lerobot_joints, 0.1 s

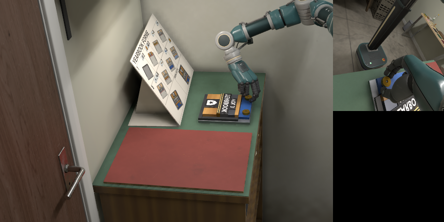R joints 61 78 -81 80 116 -93 -131, 366 -435 37, 1 0 -100, -63 78 0, 29, tips 15 25 124, 24 68 125, 7 69 125, -9 40 66, -21 39 60. Torso joints 735. Base. Camera 475 1349 1096, 9 -85 -52, -99 -6 -9
{"j1.pos": 60.9, "j2.pos": 78.2, "j3.pos": -80.7, "j4.pos": 80.2, "j5.pos": 116.2, "j6.pos": -93.4, "j7.pos": -131.2, "grip.pos": 30, "thumb_x.pos": 14.8, "thumb_y.pos": 25.0, "thumb_z.pos": 124.0, "index_x.pos": 24.1, "index_y.pos": 68.3, "index_z.pos": 124.9, "middle_x.pos": 6.6, "middle_y.pos": 68.8, "middle_z.pos": 125.1, "ring_x.pos": -9.5, "ring_y.pos": 40.0, "ring_z.pos": 65.7, "little_x.pos": -21.1, "little_y.pos": 39.2, "little_z.pos": 59.9, "t1.pos": 734.7, "forward.pos": 0.0, "left.pos": 0.0, "turn_left.pos": 0.0}

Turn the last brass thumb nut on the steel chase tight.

{"j1.pos": 60.9, "j2.pos": 78.2, "j3.pos": -80.7, "j4.pos": 80.2, "j5.pos": 116.1, "j6.pos": -93.4, "j7.pos": -131.0, "grip.pos": 24, "thumb_x.pos": 14.8, "thumb_y.pos": 29.0, "thumb_z.pos": 124.0, "index_x.pos": 24.1, "index_y.pos": 65.3, "index_z.pos": 124.9, "middle_x.pos": 6.6, "middle_y.pos": 63.8, "middle_z.pos": 125.1, "ring_x.pos": -9.5, "ring_y.pos": 40.0, "ring_z.pos": 65.7, "little_x.pos": -20.9, "little_y.pos": 39.1, "little_z.pos": 59.9, "t1.pos": 734.7, "forward.pos": 0.0, "left.pos": 0.0, "turn_left.pos": 0.0}
